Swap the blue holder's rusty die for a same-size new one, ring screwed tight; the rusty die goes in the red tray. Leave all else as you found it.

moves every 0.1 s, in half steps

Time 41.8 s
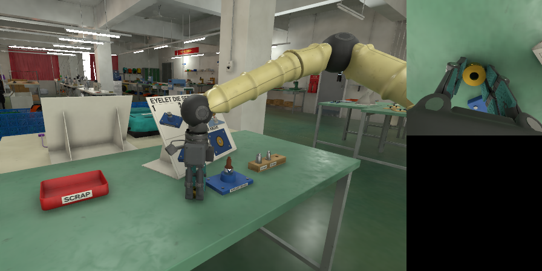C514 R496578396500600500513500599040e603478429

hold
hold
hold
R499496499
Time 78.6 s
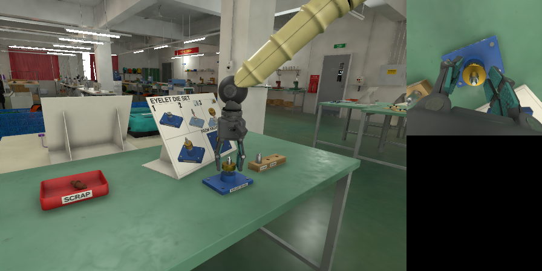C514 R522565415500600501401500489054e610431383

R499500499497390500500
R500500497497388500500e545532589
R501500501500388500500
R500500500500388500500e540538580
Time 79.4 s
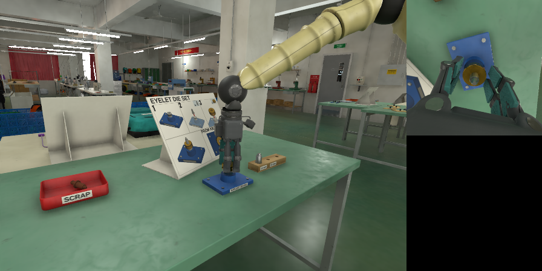C514 R522565415500600501522500402054e626447416

R500500500499390501500
R501500499499388499500
R499500499500388500500e519552551
R500500500499390501500
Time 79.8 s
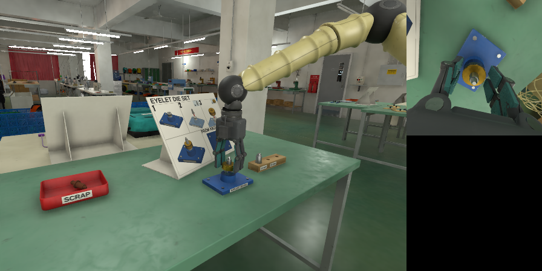C514 R522565415500600500582500442054e630458428

R501500501497390500500
R499500499500390500500e511546539
R497500497500390500500
R501500499500390500500
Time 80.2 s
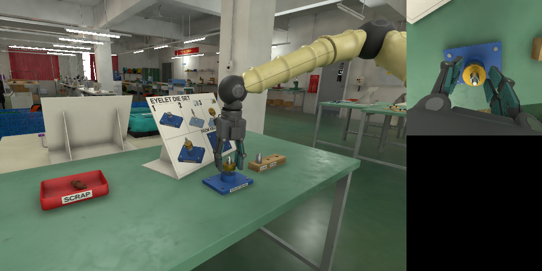C514 R522565415500600500595500531054e633468436

R500500500499398501500e508540527
R500500500500434500500
R500502500500476500500
R500498497500496500500
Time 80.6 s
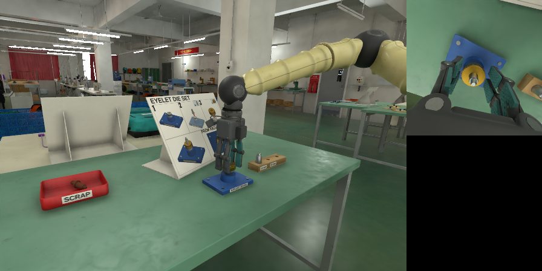C514 R522565416500600500568500573054e634473440

R500498497500500500474
R500500500
hold
hold
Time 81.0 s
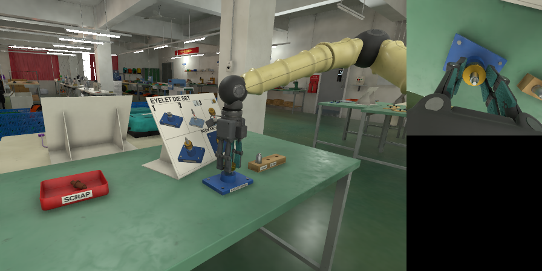C514 R522565415500600500568500573040e634473440

hold
hold
R500500500500544500500
R500500500500590500500e494470478
R500500500500608500500
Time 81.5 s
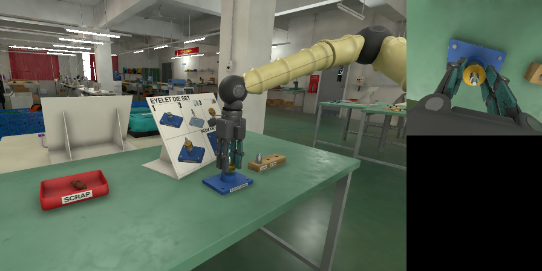C514 R522565415500600500582500557040e634469438

R500500500500612500500e490460471
R500500500501614499500
R500502500501612499500e486454461
R500502500501612499500
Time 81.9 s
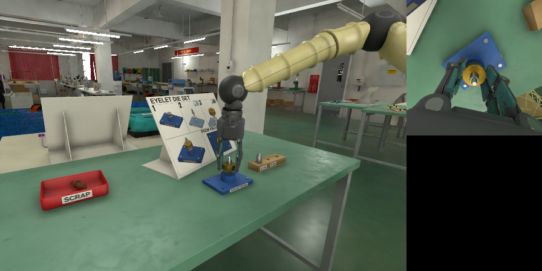C514 R522565415499600500594501467040e631460431

R500502500501612499500e481454455
R500502500501612499500
R500502500501612499500
R500502500501612499500e473450441
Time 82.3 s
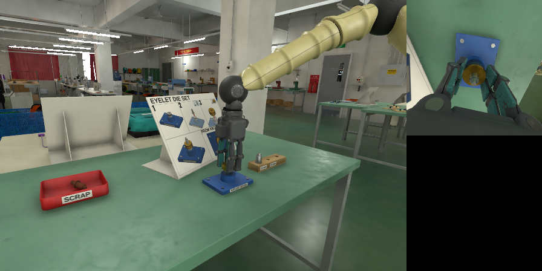C514 R522565415499600500548500412040e627450420

R500502500501610499500
R500502500500612497500
R500502500500614497500e464456425
R500502500501612499500
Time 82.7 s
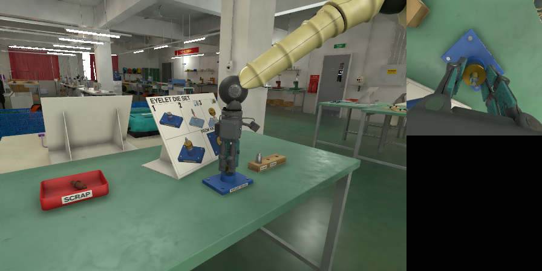C514 R522565415499600500457499410040e621440406

R501502501501612499500e462464422
R500502500501612499500
R500502500501610499500
R500500500501612499500e452476414
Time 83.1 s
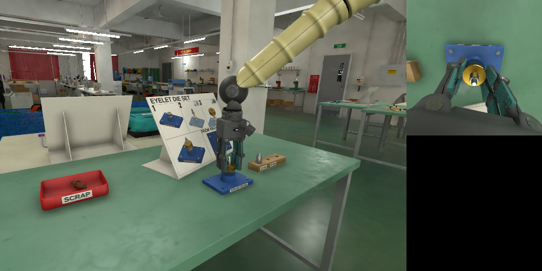C514 R522565415499600500404499471040e613433388

R500500500501612499500
R501500501501610499500
R501500501501612499500e448494412
R500500500500612497500
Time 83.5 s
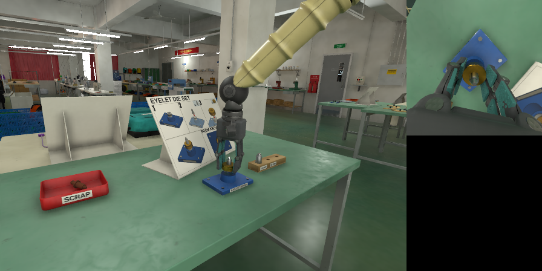C514 R522565415499600500414499552040e603430371

R500500500500612497500
R500500500500610497500e446512414
R500500500500604497500
R500500500500568497500
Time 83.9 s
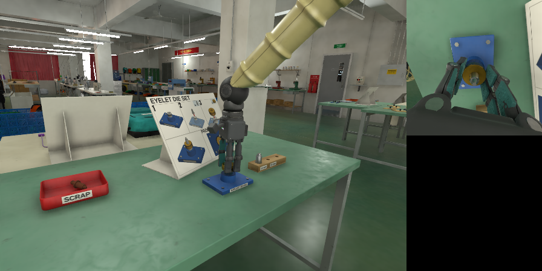C514 R522565414499600500480500598040e593432352

R500500500500526497500
hold
hold
R500500500500498500515
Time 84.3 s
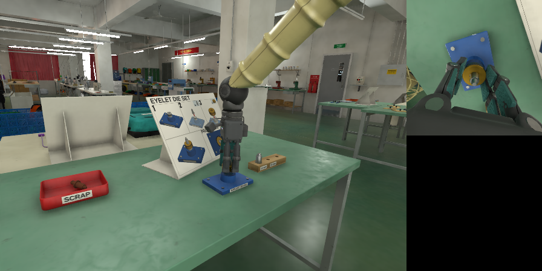C514 R522565414500600500492500600040e591433349

R500500500500498500513
hold
hold
R500500500501480499500
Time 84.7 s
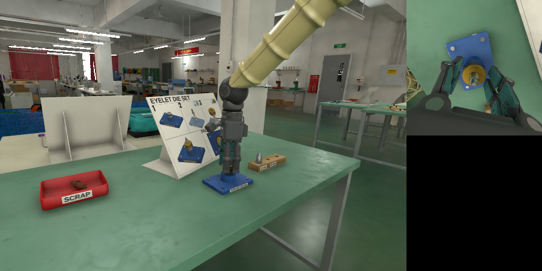C514 R522565414500600500491500600054e591433350

R500500500501436499500e529488550
R500500500499402499500
R501500501497388500500
R501500499500388500500
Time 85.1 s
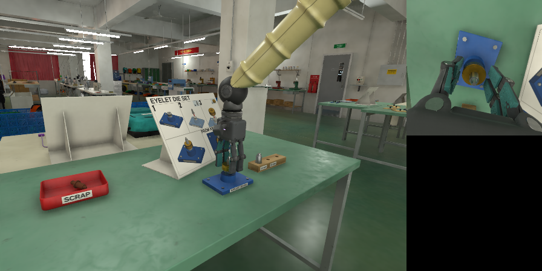C514 R522565415500600500434500575053e599430363

R500498497500388500500
R500498500499390499500e551508589
R500500503499390499500
R501500501499388501500
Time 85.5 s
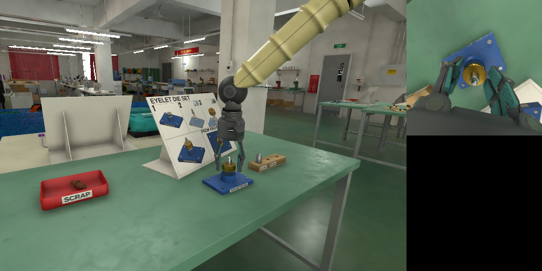C514 R522565415500600500400500502053e609431381

R500498497499388501500
R500500497500390500500e542528586
R500502500499390499500
R499502501499390499500
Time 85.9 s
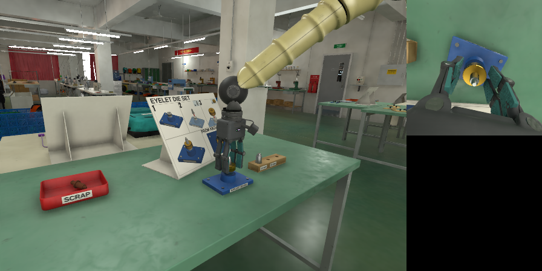C514 R522565415500600500432500427053e618437400

R499500499500388500500
R500498497499390501500e537544574
R501500499497390500500
R500502503500390500500
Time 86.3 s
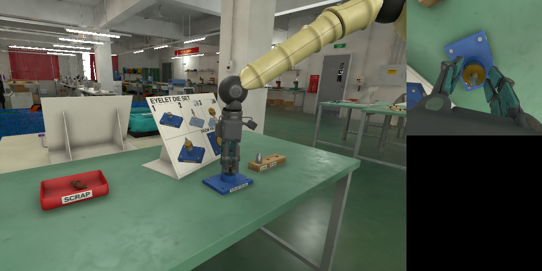C514 R522565415500600500509500400053e625446415

R499500499500390500500e525550561
R499498496500388500500
R500500500497390500500
R500502500497388500500e517552549
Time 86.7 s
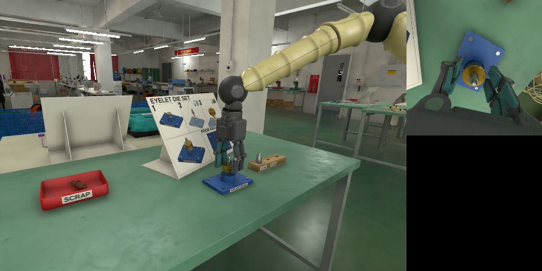C514 R522565415500600500580500440053e630457427

R500500500500388500500
R500500500500390500500e514548539
R499500499499388501500
R500500500499388501500
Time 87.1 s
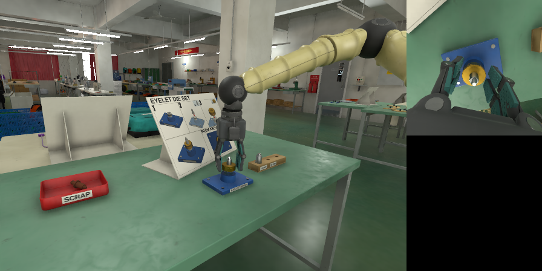C514 R522565416500600500598500519053e633467436

R500498500500390500500e507540529
R499498499500410500500
R499502499500452500500
hold
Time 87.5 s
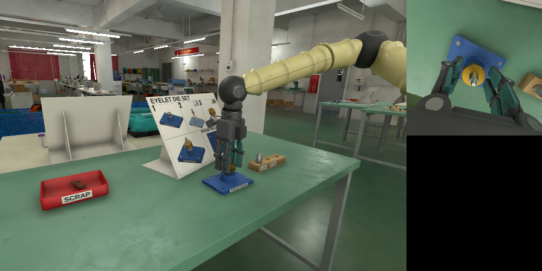C514 R522565416500600500569500573053e634473440

hold
R500500500500500500474
R500500500
hold
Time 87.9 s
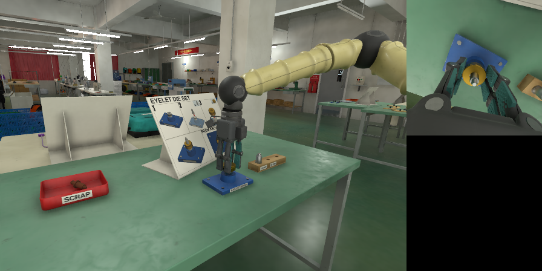C514 R522565415500600500568500573042e634473440

hold
hold
hold
R501500501500546500500
R501500501500590500500e494472481
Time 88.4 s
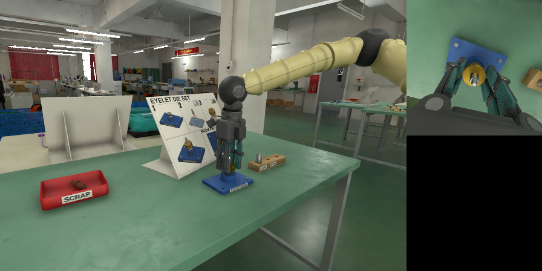C514 R522565415499600500583500556042e634472439

R500500500501606499500
R500500500501606499500e490462471
R500500500501610499500
R500500500501610499500
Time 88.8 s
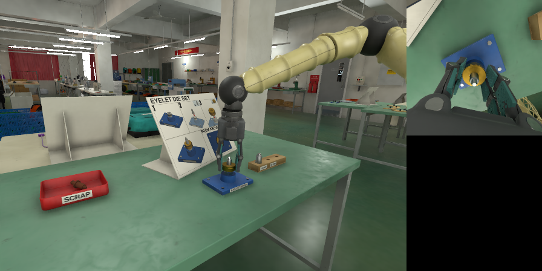C514 R522565415499600500598501480042e632464434

R501500499501612499500e484452458
R499500499501612499500
R499500499501614499500e477452451
R499500499501612499500
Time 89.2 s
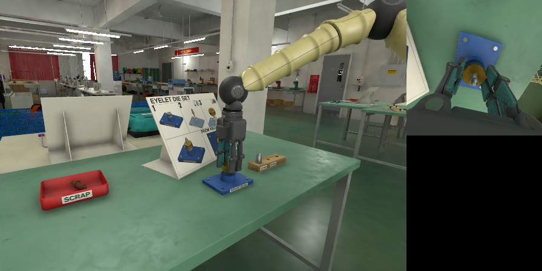C514 R522565415499600500550500413042e629454424

R499500499501610499500
R499500499501612499500e471452438
R499500499501612499500
R499500499501612499500
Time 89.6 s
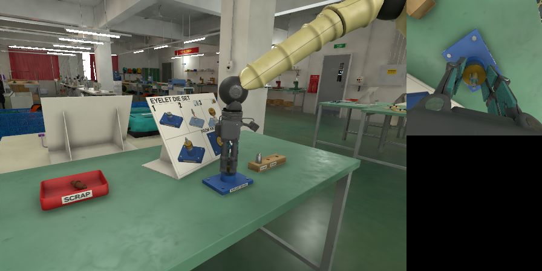C514 R522565415499600500469500405042e624443411

R499500499501612499500e463458426
R500500500501612499500
R501500501501612499500
R500500500501612499500
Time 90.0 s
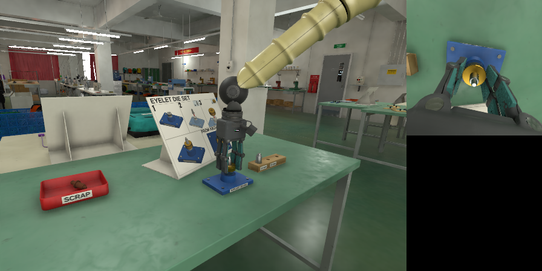C514 R522565415499600499413499450042e616435395

R500500500501612499500e454476413
R500500500503612497500
R501500501503612497500e449486411
R501500501503612497500
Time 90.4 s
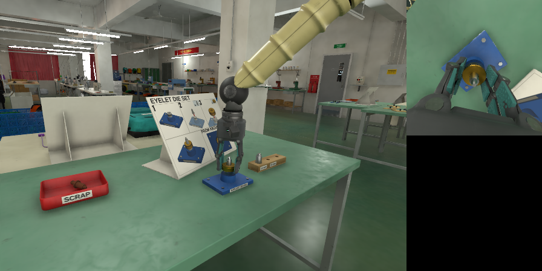C514 R522566414499600500409499541042e607431377

R501500501500612497500
R501500501500610497500
R501500501500610497500e445508412
R500500500502606496500e448512418
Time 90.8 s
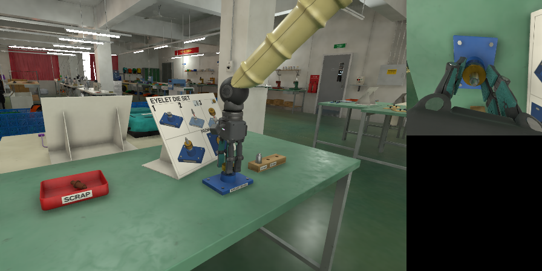C514 R522566414498600499459500591042e596431359

R500498500502574496500
R501498501501530499500
R503498500500506500500
R500498500
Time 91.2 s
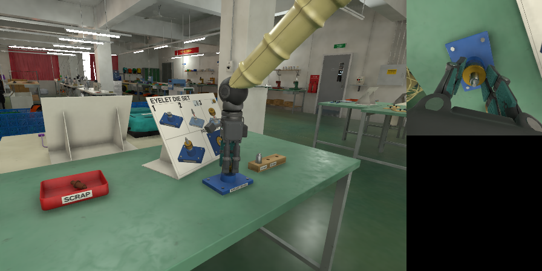C514 R521566414500600500492500600042e592432352

hold
R501498501
hold
R503498500501498499515
R501498501501498499512
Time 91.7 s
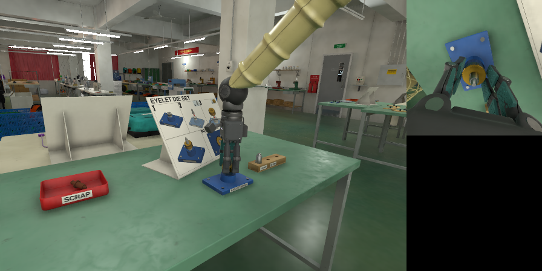C514 R522566415500600500491500600053e591432351

hold
R499502499500500500500
R500502497500482500500
R501500499500440500500
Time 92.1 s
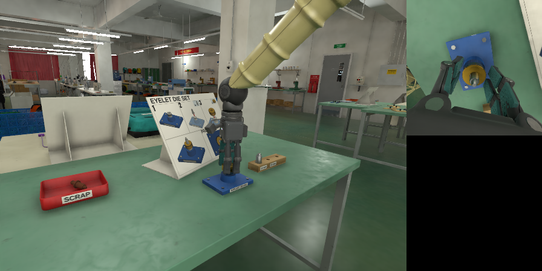C514 R522566414500600501481500598054e592432352

R500498500500404500500
R500500500499390499500
R499500499499390499500e551496589
R500500500499388501500
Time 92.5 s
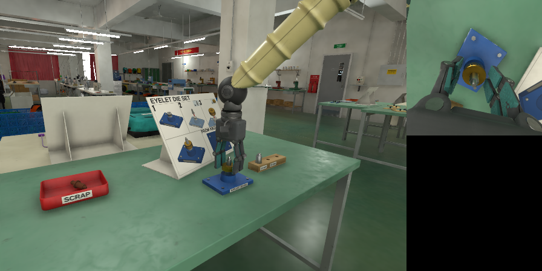C514 R521565414500600500415500553054e601430368

R503500503499388501500
R503500500500388500500
R499500499500390500500e547520585
R499500499499390499500
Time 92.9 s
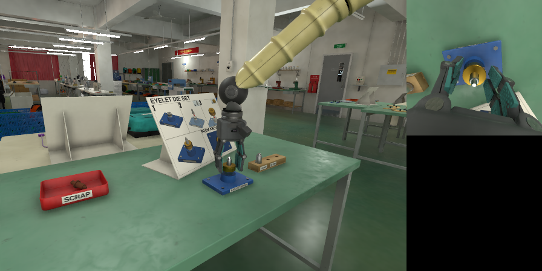C514 R522565415500600501402500482054e612433387

R501500501499390499500
R500500500500390500500e542534583
R500498497499388501500
R500500500497388500500
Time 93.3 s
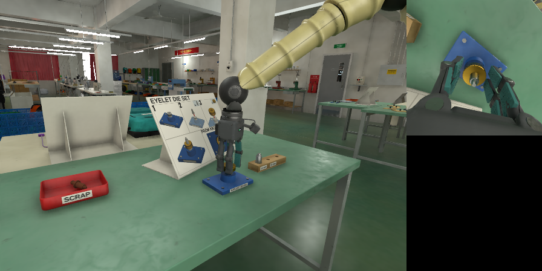C514 R522565415500600500448500415054e621440405

R500500500499390499500
R499502499500390500500e529546568
R499500499500388500500
R501500501499390501500
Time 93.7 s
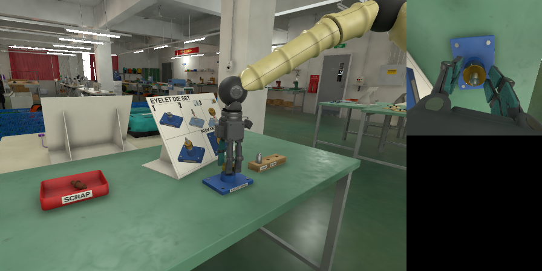C514 R522565415500600500538500408054e627449419

R499500499499388501500e524552556
R499500499500390500500
R500500500500390500500e516550548
R500500500499390499500
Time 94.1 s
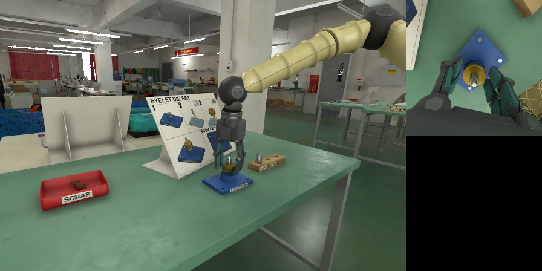C514 R522565415500600500594500465054e631460430

R500500500499406499500
R499500499500448500500
hold
hold
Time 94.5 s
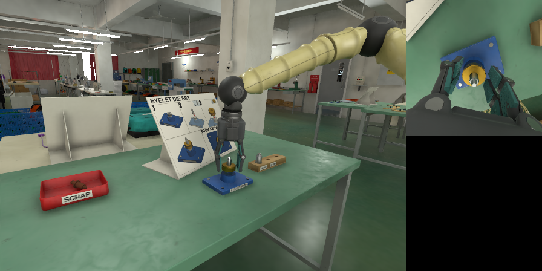C514 R522565416500600501600500498054e632465434

R501500499499500501474
hold
R500500500500500500500
hold
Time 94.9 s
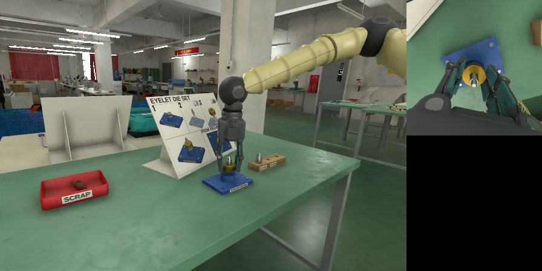C514 R522565416499600500600501498042e633465434

hold
hold
R500500500501544499500e495488488
R501500499501588499500
R500500500501606499500
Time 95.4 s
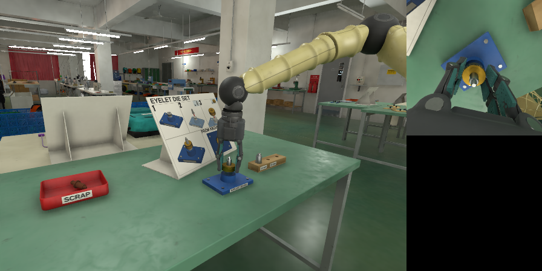C514 R522565415499600500595501467041e632462432

R500500500501608499500e484454458
R500500500501606499500
R500500500501606499500
R500500500500606497500e476454446
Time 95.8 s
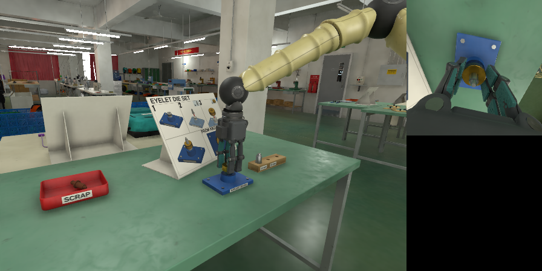C514 R522565415499600500543500410041e628452422

R500500500500608497500
R500500500501606499500e473456441
R500500500501606499500
R501500501501606499500
